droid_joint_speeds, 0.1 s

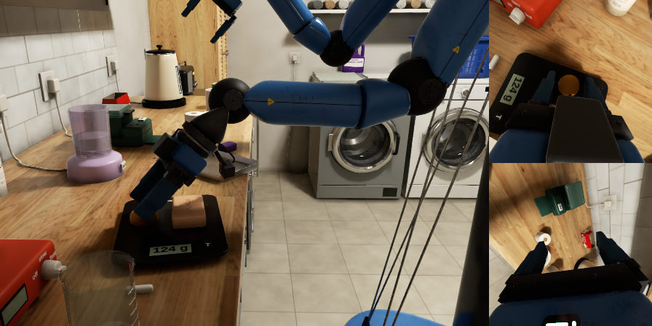R joints 2 30 112 0 -100 94, 668 -235 320, 67 -2 -74, 74 -9 67, 94. L joints 8 20 74 -13 -51 18, 697 342 51, 65 27 -71, 37 -93 0, 58. Torso joints 800. Camera 504 965 338, 4 -94 -33, -100 -4 -1

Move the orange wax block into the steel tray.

[0.00, 0.00, -0.01, 0.00, 0.01, 0.00, 0.00, -0.21, 0.16, 0.22, -0.45, -0.98, 1.06, 0.38, 0.000]
